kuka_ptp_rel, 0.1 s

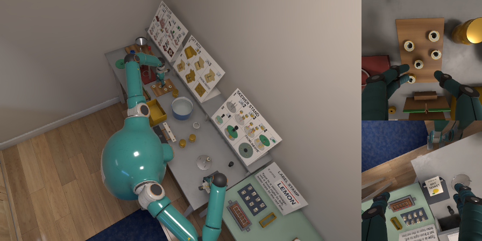R joints 70 76 -35 126 101 -106 -23, 360 -252 1032, 1 0 -100, 0 100 0, 126, tips 0 -75 146, 12 74 147, -12 74 147. L joints 58 115 -95 86 -56 50 -106, 239 683 861, 0 -1 -100, 23 -97 1, 49, tips 0 34 145, 12 -33 147, -12 -33 147. Torso joints 470. Base. Camera 54 -447 2280, 17 46 -87, 97 -21 7

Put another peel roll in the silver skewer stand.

L: PTP_REL {A1 -0.37, A2 -0.71, A3 -0.43, A4 -0.79, A5 0.67, A6 -0.58, A7 -0.71}
L: GRIP(49.5)
